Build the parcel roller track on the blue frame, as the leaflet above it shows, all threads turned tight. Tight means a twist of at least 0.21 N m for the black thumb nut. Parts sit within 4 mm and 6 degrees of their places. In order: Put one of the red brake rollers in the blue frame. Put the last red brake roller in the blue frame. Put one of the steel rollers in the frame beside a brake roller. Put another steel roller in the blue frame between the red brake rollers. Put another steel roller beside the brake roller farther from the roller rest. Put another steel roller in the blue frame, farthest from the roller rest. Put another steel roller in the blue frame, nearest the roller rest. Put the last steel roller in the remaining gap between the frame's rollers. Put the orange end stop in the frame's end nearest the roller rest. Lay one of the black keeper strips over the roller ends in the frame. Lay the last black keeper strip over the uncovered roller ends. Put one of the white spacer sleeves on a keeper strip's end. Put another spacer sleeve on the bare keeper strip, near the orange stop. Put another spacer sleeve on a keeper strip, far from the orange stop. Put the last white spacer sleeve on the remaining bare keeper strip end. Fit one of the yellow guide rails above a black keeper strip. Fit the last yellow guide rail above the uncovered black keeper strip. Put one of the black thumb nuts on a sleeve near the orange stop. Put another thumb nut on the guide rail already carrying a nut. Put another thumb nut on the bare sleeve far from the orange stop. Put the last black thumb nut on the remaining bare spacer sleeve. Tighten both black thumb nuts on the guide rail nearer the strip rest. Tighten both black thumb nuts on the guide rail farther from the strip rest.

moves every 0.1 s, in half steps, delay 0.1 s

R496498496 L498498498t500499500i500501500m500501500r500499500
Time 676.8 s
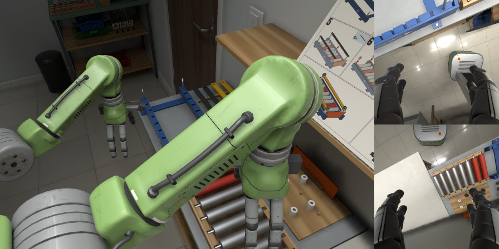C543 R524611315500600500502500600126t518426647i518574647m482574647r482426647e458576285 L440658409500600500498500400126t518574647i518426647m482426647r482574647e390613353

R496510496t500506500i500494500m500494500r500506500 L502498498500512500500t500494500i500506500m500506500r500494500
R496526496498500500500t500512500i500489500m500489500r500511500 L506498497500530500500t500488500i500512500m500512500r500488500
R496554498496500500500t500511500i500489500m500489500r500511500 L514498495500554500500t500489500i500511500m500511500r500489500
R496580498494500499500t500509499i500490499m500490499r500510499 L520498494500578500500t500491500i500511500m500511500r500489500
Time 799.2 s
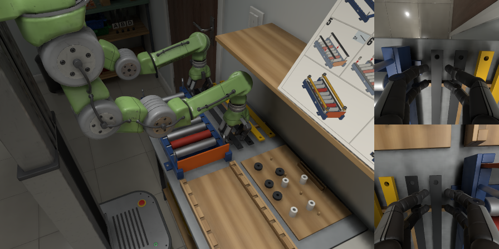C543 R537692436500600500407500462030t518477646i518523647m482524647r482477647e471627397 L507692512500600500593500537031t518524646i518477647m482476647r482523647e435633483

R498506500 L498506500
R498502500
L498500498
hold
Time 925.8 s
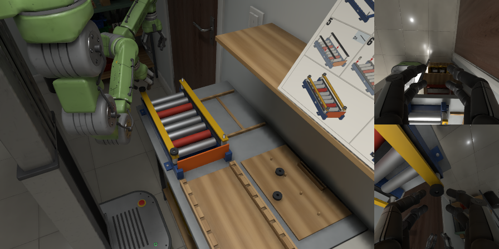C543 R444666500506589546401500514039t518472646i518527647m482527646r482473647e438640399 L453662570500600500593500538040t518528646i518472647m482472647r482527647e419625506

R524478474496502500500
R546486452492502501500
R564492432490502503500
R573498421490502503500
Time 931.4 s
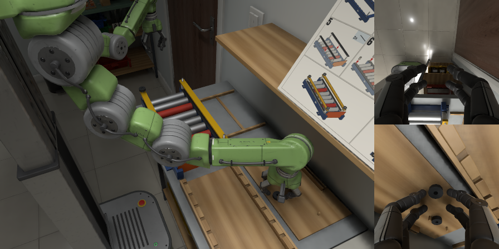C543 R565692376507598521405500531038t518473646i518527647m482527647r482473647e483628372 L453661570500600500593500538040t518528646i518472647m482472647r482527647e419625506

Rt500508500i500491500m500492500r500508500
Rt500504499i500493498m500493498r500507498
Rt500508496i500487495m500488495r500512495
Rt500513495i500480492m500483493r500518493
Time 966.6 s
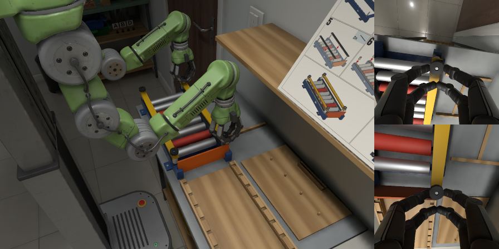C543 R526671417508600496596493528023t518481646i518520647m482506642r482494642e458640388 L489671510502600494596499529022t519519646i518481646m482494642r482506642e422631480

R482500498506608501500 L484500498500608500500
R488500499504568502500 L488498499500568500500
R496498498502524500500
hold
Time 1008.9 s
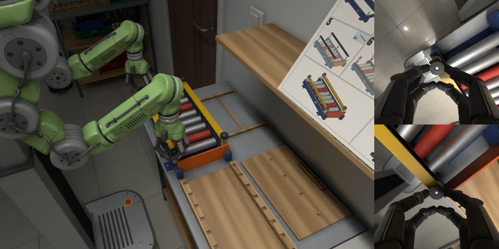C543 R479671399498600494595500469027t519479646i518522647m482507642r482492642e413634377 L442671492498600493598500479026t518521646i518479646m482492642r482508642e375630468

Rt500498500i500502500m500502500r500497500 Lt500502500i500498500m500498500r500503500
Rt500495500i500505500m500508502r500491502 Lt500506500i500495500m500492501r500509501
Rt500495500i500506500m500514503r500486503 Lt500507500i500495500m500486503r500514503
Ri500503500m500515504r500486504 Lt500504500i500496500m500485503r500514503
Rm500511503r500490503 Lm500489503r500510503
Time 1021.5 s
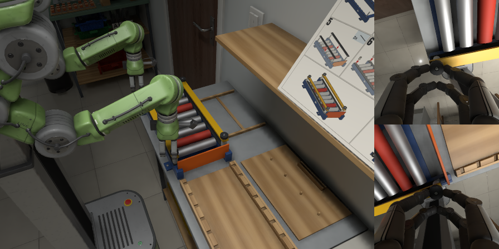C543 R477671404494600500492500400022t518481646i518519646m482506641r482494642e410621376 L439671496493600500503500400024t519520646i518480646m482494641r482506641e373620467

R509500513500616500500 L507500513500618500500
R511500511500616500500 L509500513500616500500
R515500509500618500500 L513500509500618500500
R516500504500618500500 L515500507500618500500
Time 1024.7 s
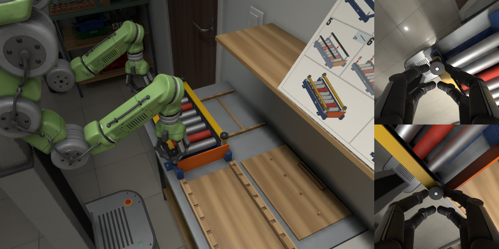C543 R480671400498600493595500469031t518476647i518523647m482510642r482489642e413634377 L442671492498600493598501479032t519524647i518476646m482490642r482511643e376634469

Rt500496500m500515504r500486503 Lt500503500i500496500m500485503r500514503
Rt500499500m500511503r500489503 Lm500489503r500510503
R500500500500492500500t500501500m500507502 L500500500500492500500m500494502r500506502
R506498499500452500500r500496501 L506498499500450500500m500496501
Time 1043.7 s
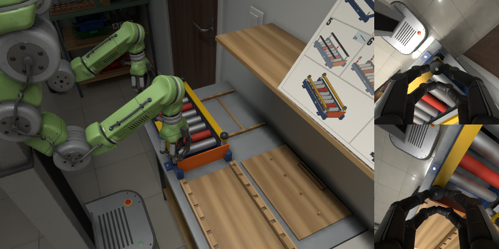C543 R485672401505600495563500577022t517481646i518519646m482505641r482494641e414635378 L448672495506600497540500591023t521519646i518481646m482494641r482505641e376633469

R496498496500532500500t502520492i499471487m500486493r500514493 Lt500501500i500499500m500499500r500501500e502506502
R495498494500538500500i499472487m500487493r500513493e498496498 Lt500501500m500499500
R496498496500536500500t502519492i499472488r500512494 Lt500502499i500499499m500499499r500501499
R496500498500522500500i499473488m500488494 Lt500502500i500499500m500498500r500502500
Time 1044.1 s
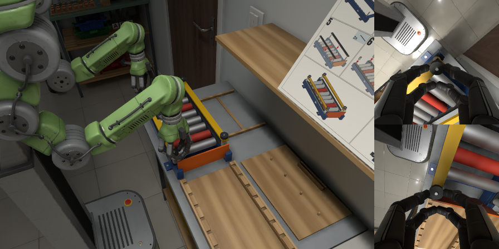C543 R484672400504600494580501560022t517481646i518519646m482505642r482494642e414634377 L447672495506600497541500591028t521521646i518478647m482492642r482507642e376634469

Rt502519492i499474489m500489495r500511495 Lt499505500i500495500m500492502r500508502
Ri499475489 Lt498510500i500490500m500483503r500518503
Rt502518492i498475489r500510495 Lt498507500i500492500m500482504r500518504
Ri498475490m500490495 Li500496500m500486503r500514503
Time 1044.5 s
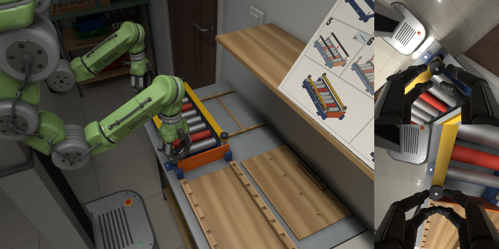C543 R484672400504600494581500558022t517481646i518519646m482505642r482494642e414634377 L448672495506600497542500591044t519530646i518470647m482478645r482522645e376634469

R498500498500506500500t502518493i498476490r500509495 Lm500492502r500508502
R496498498500520500500i498476490
R494498497500532500500i498476490 Lm500498500r500503500
R494500497500538498500i498476490m500491495
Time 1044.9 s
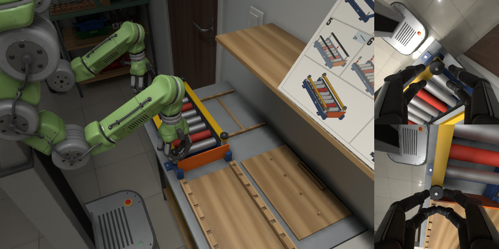C543 R483672400503600494588501548023t517480647i518519646m482505642r482494642e414635377 L448672495506600497542500591045t519530646i518469647m482471647r482529647e376634469

R494500497500538498500t502518493i498476490r500509496 Lm500499500r500501500
R494500501502524500500i498476490
Ri498476490 L498500500
Rt501516493i497477491
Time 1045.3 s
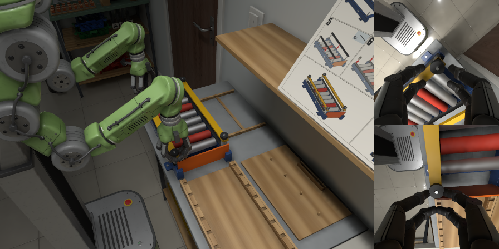C543 R483672399503600494595500532022t518481646i518519646m482505642r482494642e413635377 L448672494506600497542500591045t519530646i518469647m482470646r482530646e376634469

R497498506i497477491m500492496r500508496
Ri497478491
Rt501512496i498483494m500494498r500506498 Lt500503500i500497500m500497500r500503500
Rt500504499i499494498m500498499r500502499 Lt500509500i500491500m500491500r500509500
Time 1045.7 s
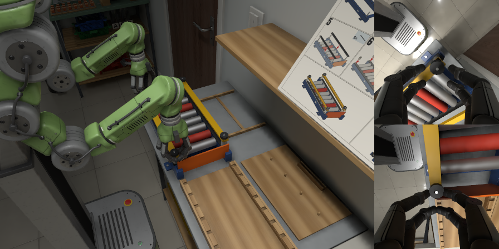C543 R483672399502600493595500532022t517481646i518519646m482505642r482494642e413635377 L448672494506600497542500591046t519531646i518469647m482470646r482531646e376634469

Rt500499500i500501500m500501500r500499500 Lt500512500i500488500m500488500r500512500
Rt500499500i500501500r500499500 Lm500490500
Rt501498500i500501500m500501500r500498500
Rt501498500i500502500m500502500r500498500
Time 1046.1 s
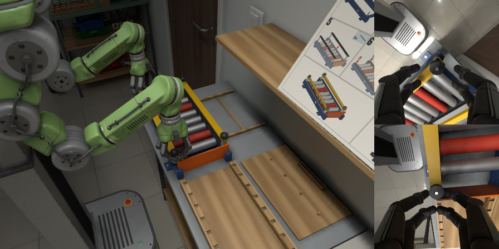C543 R482672400502600494595500532028t517478647i518522647m482507642r482492642e413635377 L448672495506600497542500591069t519543646i518458647m482458647r482542646e376634469

Rt501495500i500505500m500508501r500492501
Rt501490500i500511500m500519503r500482503
Rt500486500i500515500m500525504r500477504
Rt500484500i500517500m500526503r500475503
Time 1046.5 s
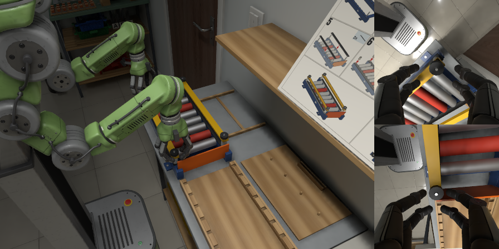C543 R483672400502600494595500532048t518468647i518532647m482523645r482476645e413635377 L448672495506600497542500591070t519543646i518457647m482457647r482542646e376634469

Rm500519501r500482501
Ri500506500r500489500
hold
hold
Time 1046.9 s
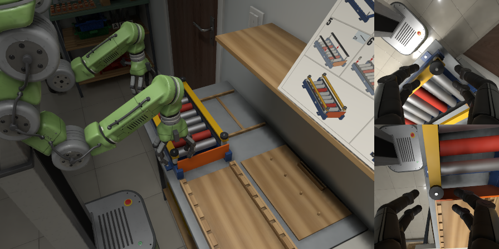C543 R483672400502600494595500532069t518457647i518543647m482542646r482458646e413635377 L448672495506600497542500591070t519543646i518457647m482457647r482542646e376634469

R498498498 L498498500
R500490498r500499500 L498490500
R500478500 L500478500
R504458504500494500500 L506458499500494500500
R509440507500486500500 L512440501500486500500
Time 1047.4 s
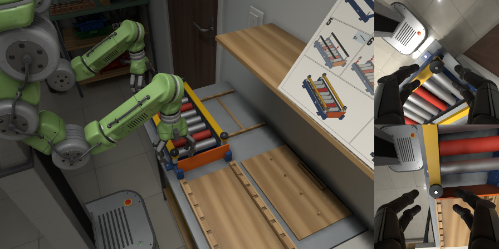C543 R483668400502600494595500533070t518457647i518543647m482542646r482458646e415632378 L448669495506600497541500591070t519543646i518457647m482457647r482542646e378631469

R515428511500480500500 L518428504500480500500
R519424514500476500500 L522424504500476500500
R517438512500480500500 L520438502500480500500
R513458507500486500500 L514458503500486500500
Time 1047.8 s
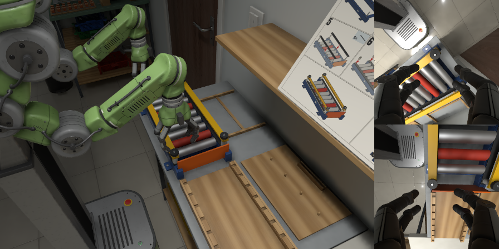C543 R486655402503600494589500545070t518457647i518543647m482542646r482457646e418621379 L452655496506600498528500596070t519543646i518457647m482457647r482542646e382623471

R506478503 L506478501
hold
R498498500
Re492488497 Le490478497
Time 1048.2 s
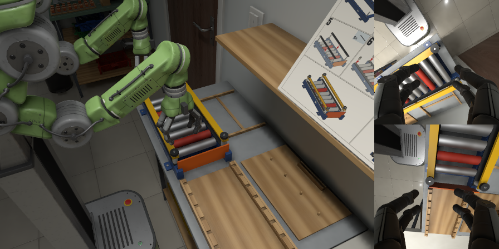C543 R488650403503600494586500550070t518457647i518543647m482542646r482457646e420616380 L454649496506600498522500597070t519543646i518457647m482457647r482542646e384618472

Re494488497
hold
hold
hold
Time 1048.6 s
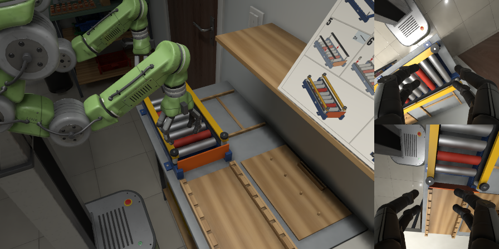C543 R488650403503600494586500550070t518457647i518543647m482542646r482457646e419614380 L454649496506600498523500597070t519543646i518457647m482457647r482542646e383615471

hold
R498498498500498500500
hold
hold
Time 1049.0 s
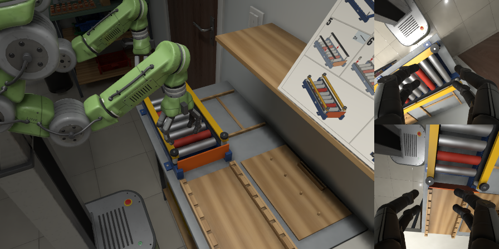C543 R488649403503600494586500551070t518457647i518543647m482542646r482457646e419614380 L454649496506600498523500597070t519543646i518457647m482457647r482542646e383615471

hold
hold
hold
hold
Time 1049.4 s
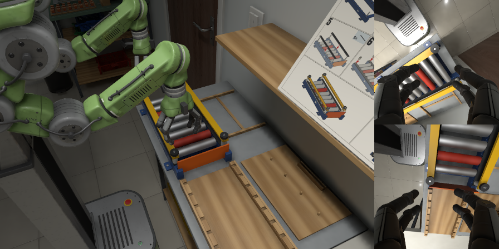C543 R488649403503600494586500551070t518457647i518543647m482542646r482457646e419614380 L454649496506600498523500597070t519543646i518457647m482457647r482542646e383615471

hold
hold
hold
hold
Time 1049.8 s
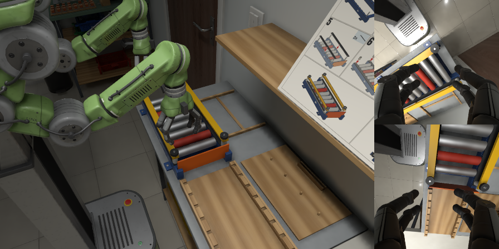C543 R488649403503600494586500551070t518457647i518543647m482542646r482457646e419614380 L454649496506600498523500597070t519543646i518457647m482457647r482542646e383615471

done
